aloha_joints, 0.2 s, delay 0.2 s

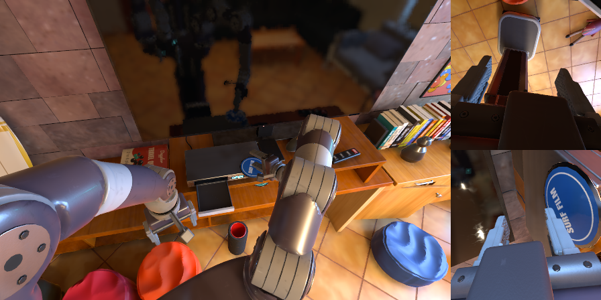R joints 54 58 22 97 -62 -68 94, 473 -448 1063, 93 11 -35, -35 -3 -94, 54. L joints -45 14 8 122 0 37 45, 285 -39 1201, 0 0 -100, 0 -100 0, 94. Torso joints 909. Camera 11 -42 1783, 58 -33 -74, -49 -87 0
[-0.791, 0.237, 0.139, 2.123, 0.000, 0.644, 0.790, 1.00, 0.942, 1.006, 0.383, 1.694, -1.076, -1.183, 1.636, 0.57, 0.909]

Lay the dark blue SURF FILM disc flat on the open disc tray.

[-0.790, 0.237, 0.139, 2.123, 0.001, 0.644, 0.789, 1.00, 1.159, 1.187, 0.443, 1.587, -1.262, -1.433, 1.512, 0.22, 0.909]
